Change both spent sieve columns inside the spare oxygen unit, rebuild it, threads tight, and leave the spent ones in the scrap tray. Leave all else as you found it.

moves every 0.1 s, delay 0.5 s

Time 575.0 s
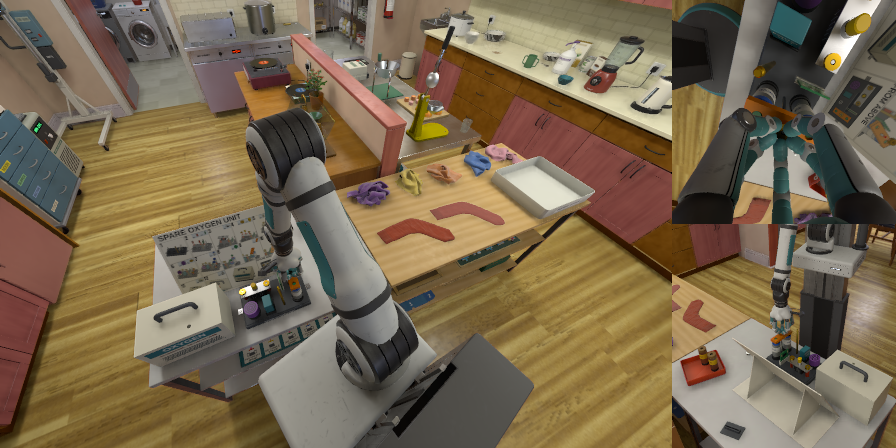C550 R456710368500600500513500599018t500480645i514496643m506514643r488510643l483492645e481554335

R501503500
hold
hold
Rt500502500i498500500m498497500r502498500l502501500
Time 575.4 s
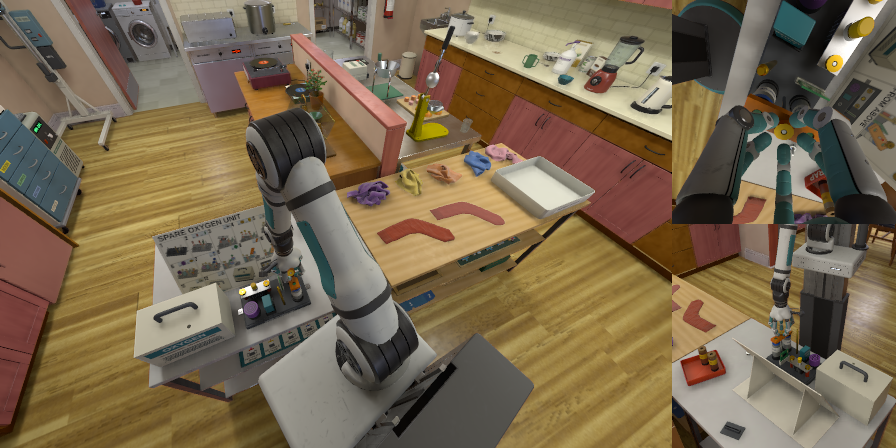C550 R456710368500600500509500600033t500476647i523492646m515520647r485520647l477492647e481554335

R501500499t500505500i496501500m496495500r503496500l505502500
Ri496501500r503496500
Rt500505500i495502500m496495500r504495500l505502500
Rt500505500i495502500m496495500r504495500l505502500
Rt500499500i495502500m499499499r502497500l501500500
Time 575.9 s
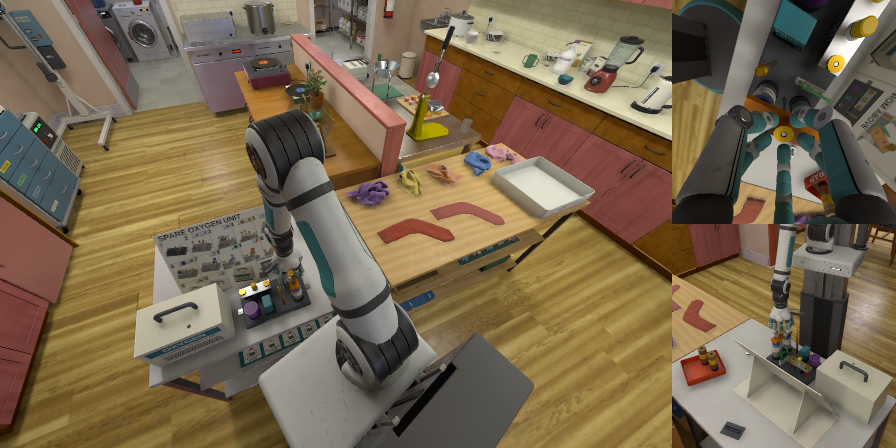C550 R456711368500600500509500600033t500476646i524493646m515520647r485520647l477492647e480555335

Rt500505497i494502497m495492495r505493496l508502496
Rt500513493i484505490m489484488r511485489l518506489
Rt500519489i476508483m484477482r516478482l526509482
Rt500519488i475508482m483477481r516478481l526509481
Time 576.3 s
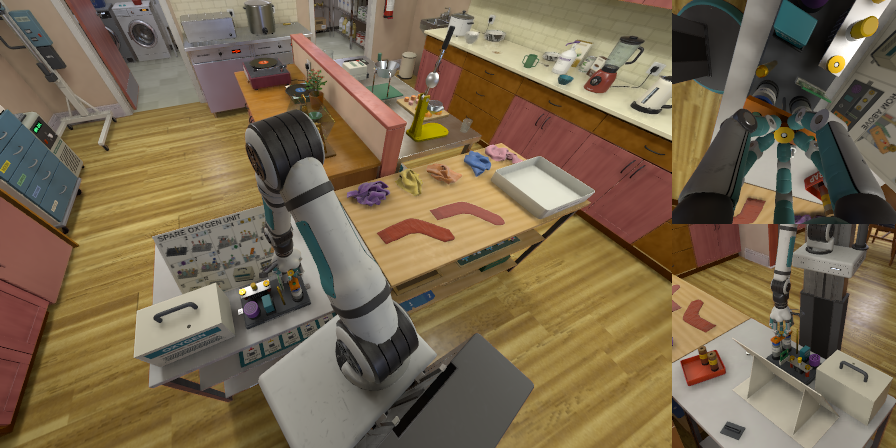C550 R456712368500600500509500600023t500481647i520494647m512516648r488516647l481494647e480555335

Rt500519489m484477482l526507482
Ri476509483
Rt500518489l526506483
hold
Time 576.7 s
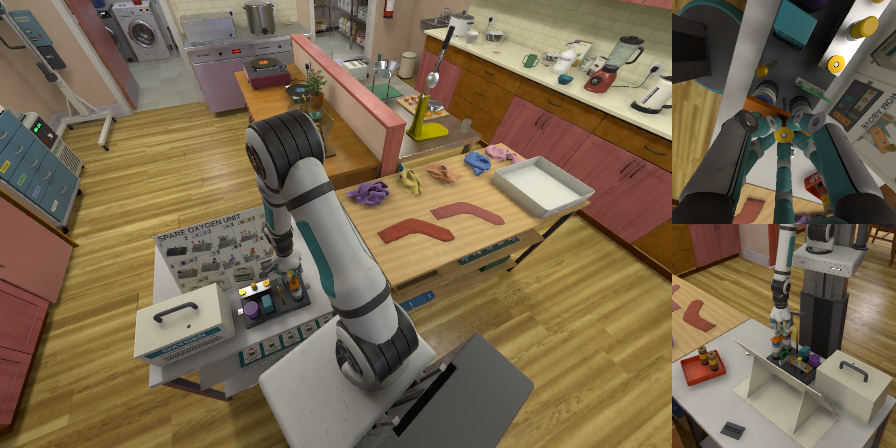C550 R456712368500600500509500600020t500482646i517494647m510515647r490514647l483494647e480555335

hold
R501499500500511500500
R501499500500523500500
R501499500500527500500
R501499500500526500500i477512483r512476482l526504483
R501499500501516500500i477515483m480480482r510475483
R500498500501506501500i478517482m478482482r507474483l525501484
Ri478519483m477483483l525499485
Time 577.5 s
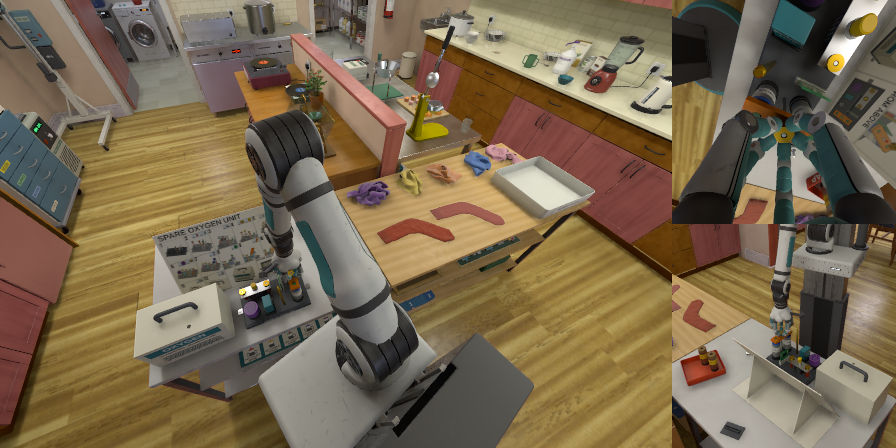C550 R456712368500600500515500599018t500482646i516493646m510514647r491514646l483496646e480555335

R500499501500501500500m476483482r506473483l525498484
Ri479520482r505472483l526497484
hold
R501499500500500500500t500514492i481511487m484485488r507479487l519501489
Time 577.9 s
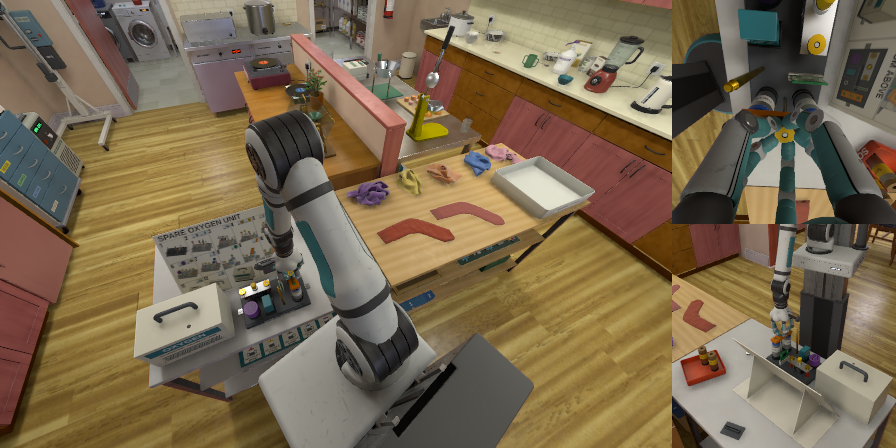C550 R456712367501600500547500588019t500482646i516489646m515511646r495516646l484498646e480555335

R500498500500495500500t500505498i493504497m493495497r501492497l507500497
R500498500500489500500t500499500i499499500m500501500r500501500l499500500
R500499500500486500500i500500499
R500499500500486500500i500500499m500500499r500500499l500500499
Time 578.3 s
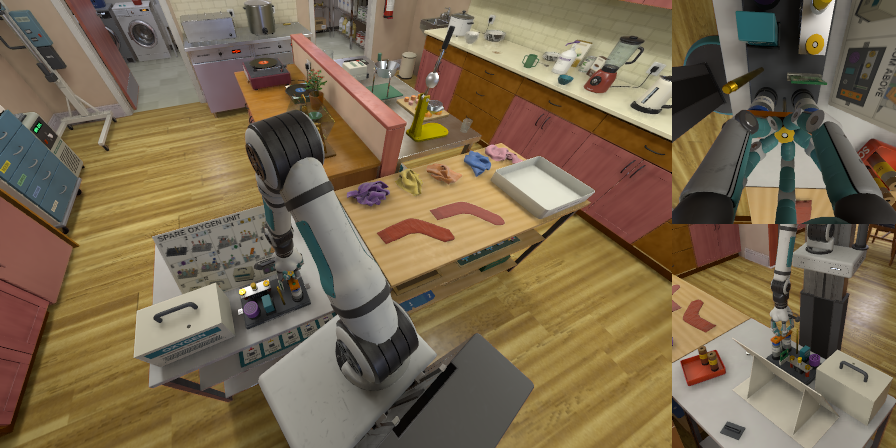C550 R456712368500600500548500588019t500482646i516491646m514511646r495516646l484497646e480555336

R501498500t500499499i501500499m501500499r500500499l500500499
R501497500500497500500t500497499i503499500m502501499r499502499l499499499
Rt500494499i505500500m503505499r495504499l495497499
Rt500495500i504501500m501506500r494503500l495496499
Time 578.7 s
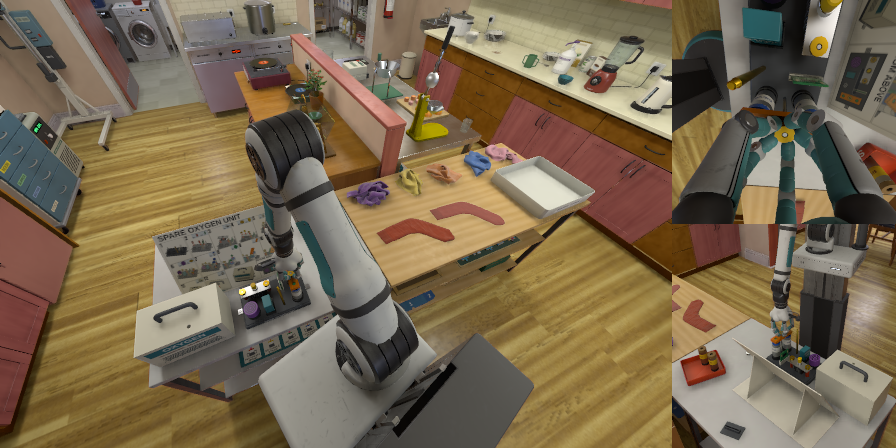C550 R456712367500600500540500592021t500481647i517490647m515513647r494517647l483497646e480555335

Rt500498501i503502501m499505501r494501501l496497501
hold
R502498500l500499501
R502493499
